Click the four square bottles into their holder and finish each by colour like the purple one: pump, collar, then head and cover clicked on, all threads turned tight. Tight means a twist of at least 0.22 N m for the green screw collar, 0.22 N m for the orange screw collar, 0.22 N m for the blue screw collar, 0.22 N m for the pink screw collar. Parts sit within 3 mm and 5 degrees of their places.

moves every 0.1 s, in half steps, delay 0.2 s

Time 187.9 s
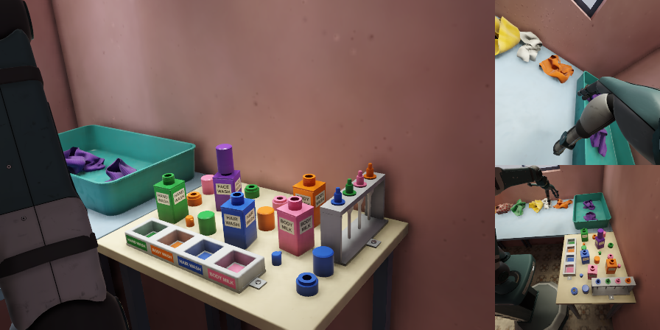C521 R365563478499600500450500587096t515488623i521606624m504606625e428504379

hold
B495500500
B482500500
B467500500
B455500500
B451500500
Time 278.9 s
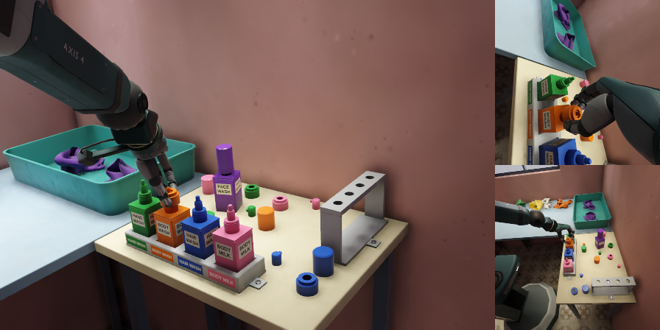C521 R455587448523597504492498600030t516523624i524567626m506569625e433496340

R502502501497506505500
R503502502496516514500
R503502502498532525500t501510498m500495498
R506500502502546534500
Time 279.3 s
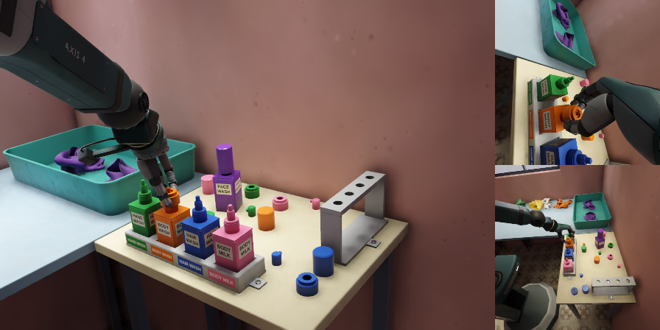C521 R455587448520598502495499600030t516523624i524567626m506569625e433496340

R508502498507558540500
R509502497512566544500
R509502494520568546500t504510498m500496499
R507504493526566545500
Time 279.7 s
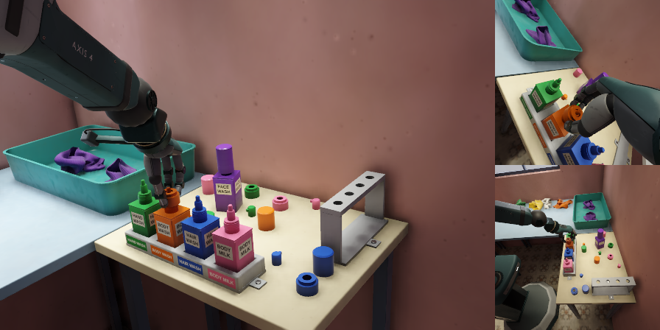C521 R456587448495600503532499595030t514523624i524567626m506568624e434496341

R505504492529558540500
R505504492529548536500
R503504492524532525500
R500502496516520515500
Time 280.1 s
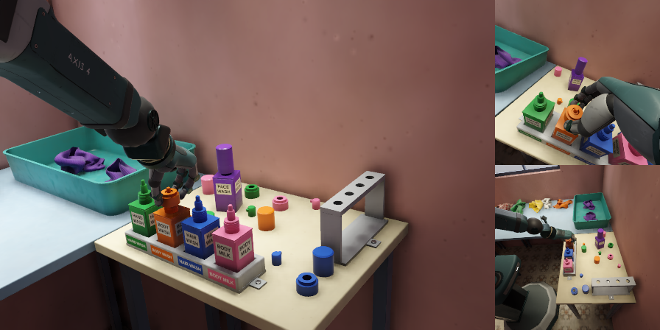C521 R456587448471591530570499571030t515523624i524567626m506569624e433496337

R499502497509510508500
hold
hold
R498500499497496498500t501507499i499496499m500497500
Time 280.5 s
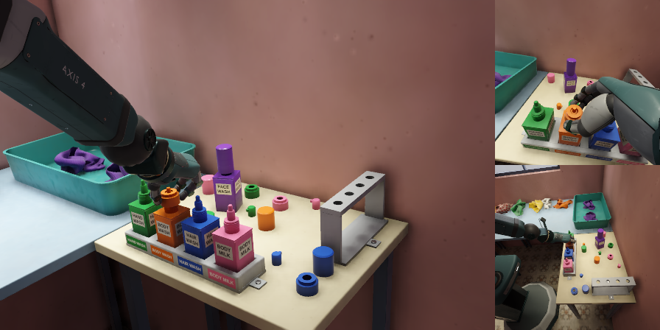C521 R456587447467584543579500561030t516523624i524567626m506569624e433495335

R499500502489488491500t500502500i500499500m500499500
R496498507472462470500t500499500i500501500m500501500
R491496511458434451500t499497500i500503500m500503500
R489496510460416441500t499496500i500503500m500504500
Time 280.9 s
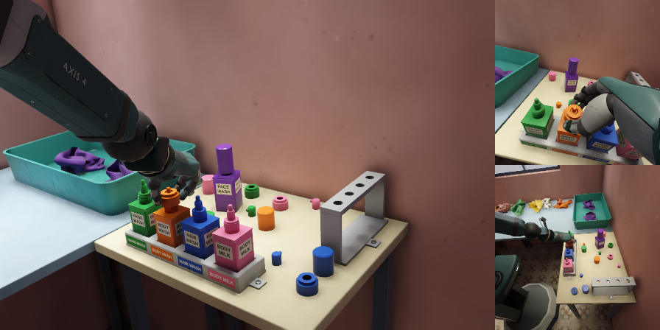C521 R457587447468586539577499564031t517523624i525568626m506569624e433495335

R488498507469410437500t499497500
R486498503483408434500t500499500i500504500m500501500
R486502500496408433500t500501500
R487504494509412427500t499501500m500501501
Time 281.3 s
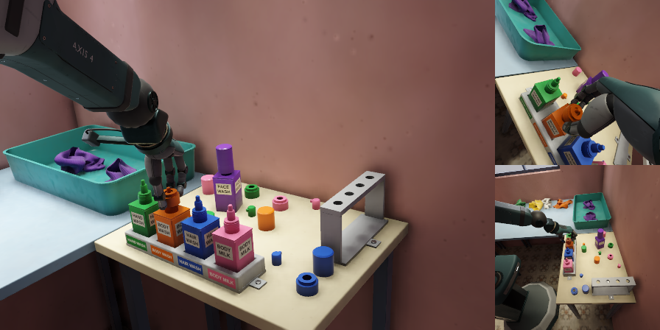C521 R456587447503600500519499598038t516519624i525571626m506573624e434496341

R487504491517422430500i499500500
R493502493513454454500
R497502498505484484500
Ri500500499
